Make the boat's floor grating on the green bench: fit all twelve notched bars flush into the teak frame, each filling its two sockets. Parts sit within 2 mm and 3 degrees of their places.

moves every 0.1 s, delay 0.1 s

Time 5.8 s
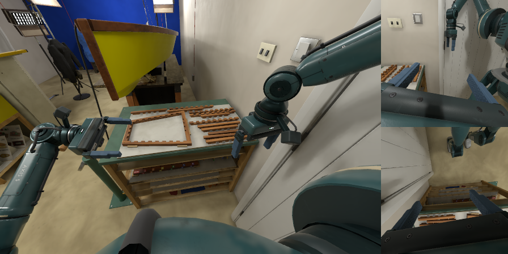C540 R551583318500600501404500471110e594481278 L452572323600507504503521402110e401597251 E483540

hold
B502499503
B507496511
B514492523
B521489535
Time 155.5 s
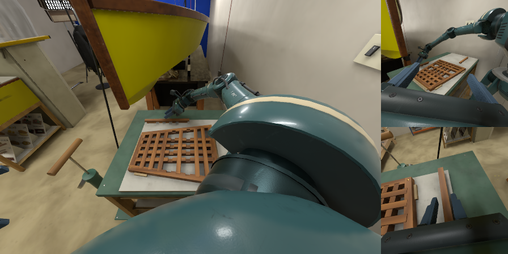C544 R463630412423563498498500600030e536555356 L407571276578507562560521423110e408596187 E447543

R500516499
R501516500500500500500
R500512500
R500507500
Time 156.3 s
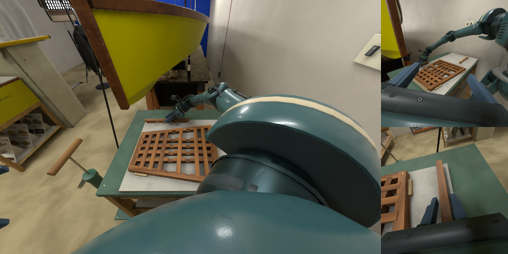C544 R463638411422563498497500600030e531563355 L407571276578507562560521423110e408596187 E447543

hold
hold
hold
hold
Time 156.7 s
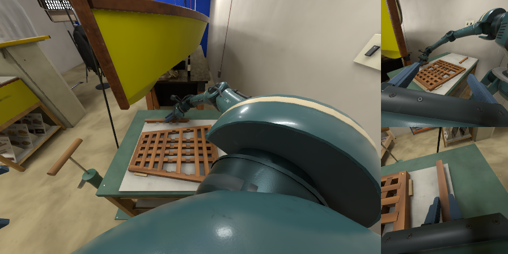C544 R463638411422563498497500600019e531563355 L407571276578507562560521423110e408596187 E447543

R501496501
R501491501
R501481499500501500500
R501471497500502500500
R505472492500506500500
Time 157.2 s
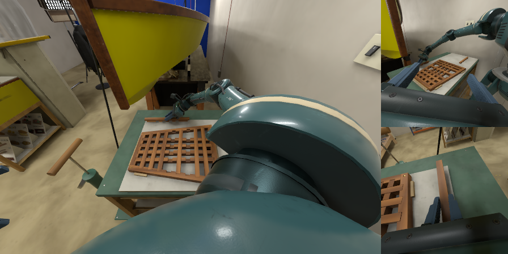C544 R463632411422563499498500600019e538556356 L407571276578507562560521423110e408596187 E447543

R508481487501511500500
R511491482501515500500
R512496479501517500500
R513499478501517500500
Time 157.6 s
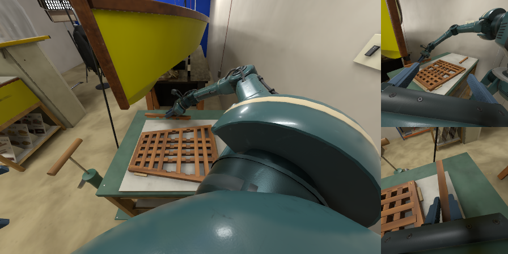C544 R466626406423563511513498599019e551548355 L407571276578506562560521423110e408596187 E447543

R513500478501518500500
R513500478501518500500
R513499478501518500500e518497492
R514500479500517500500
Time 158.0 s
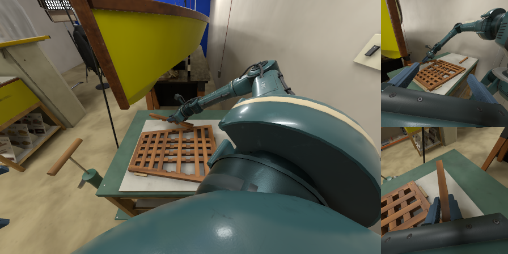C544 R473625396430562535542496591019e565543351 L407571276578506562560521423110e408596187 E447543

R515502478500517499500
R514500479501518499500
R515500479501519499500e506505496
R515500478501518499500e502506498
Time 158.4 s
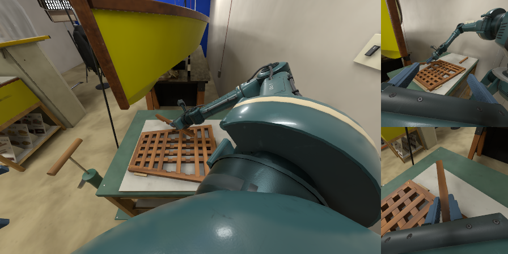C544 R478625388441563551562495578019e569544349 L407571276578507562560521423110e408596187 E447543

R516500478501518499500e497505500
R516500478501518499500e492503503
R515501478501518499500e487504506
R515500478501518499500e485505507
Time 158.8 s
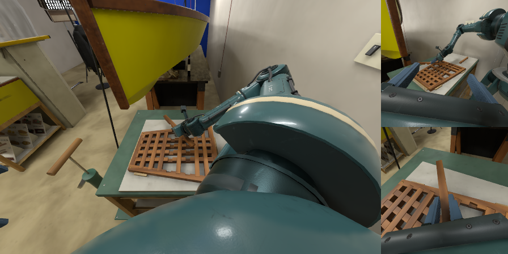C544 R485625378458562566581493559019e568546349 L407571276578507562560521423110e408596187 E447543

R516500478501519499500
R516500478500519499500
R516500477500518498500
R516500477501518498500
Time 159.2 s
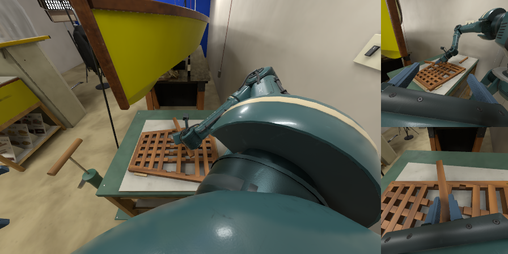C544 R491625368478562575594492534019e561549352 L407571276578507562560521423110e408596187 E447543

R516500476501518498500
R514502479500516499500
R512505483500513499500
R507509489500509499500
